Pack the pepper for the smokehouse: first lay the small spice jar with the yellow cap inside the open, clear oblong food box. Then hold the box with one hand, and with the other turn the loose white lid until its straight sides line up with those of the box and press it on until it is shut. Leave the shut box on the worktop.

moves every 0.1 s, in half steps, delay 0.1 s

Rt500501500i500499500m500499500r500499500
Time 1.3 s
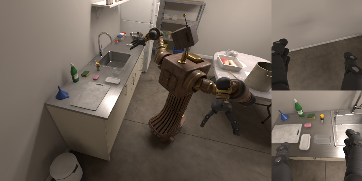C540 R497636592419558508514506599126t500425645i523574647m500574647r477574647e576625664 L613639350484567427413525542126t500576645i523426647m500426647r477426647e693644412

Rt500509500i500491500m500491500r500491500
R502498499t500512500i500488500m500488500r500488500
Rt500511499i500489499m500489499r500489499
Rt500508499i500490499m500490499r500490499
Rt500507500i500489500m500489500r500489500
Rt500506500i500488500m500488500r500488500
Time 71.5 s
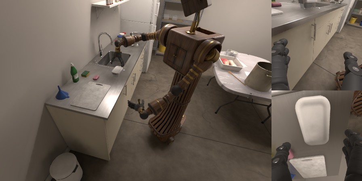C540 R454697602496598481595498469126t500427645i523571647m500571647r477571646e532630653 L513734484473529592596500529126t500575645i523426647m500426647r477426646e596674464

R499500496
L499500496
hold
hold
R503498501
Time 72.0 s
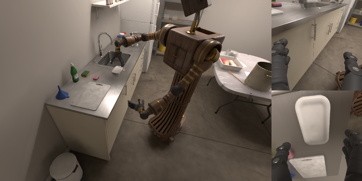C540 R454697601496598481595498470126t500427645i523571647m500571647r477571646e531631653 L513734483472529591596500529126t500575645i523426647m500426647r477426646e596674463

hold
R501498502
hold
hold
hold
L503498501
R503498501
R503500501
hold
hold
R500498500
hold
hold
hold
R499500498
hold
hold
hold
R503498501
R499498498
R497500497
hold
hold
hold
R503498501
hold
L499500503
hold
R503500501
hold
R503498501 L502498499
R501498502 L498498501
hold
hold
hold
hold
hold
R499500498
hold
hold
hold
hold
R503498501
R503498501 L503498501
hold
L499500496
hold
hold
hold
hold
R503498501
R503500501
R501500502
hold
hold
hold
hold
R503498501
R501500502 L498500501
hold
hold
hold
hold
hold
hold
hold
hold
hold
R502498499 L504498501
R501498497 L502498499
R499500496 L499500496
hold
R499500498
hold
hold
hold
hold
hold
hold
hold
hold
hold
R503498503
R501500504
hold
R501500502
hold
hold
hold
hold
R499498498
R500498500
R503498501 L504498499
L502498499
R499500496 L499498498
L499500498
L499500498
hold
hold
R503498501
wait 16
L500500500
hold
hold
R500498500
L503498501
R502498499
hold
R499500498
R499500498
hold
hold
hold
hold
R501500502
hold
hold
hold
L503498501
R503498501
hold
R498500501
done
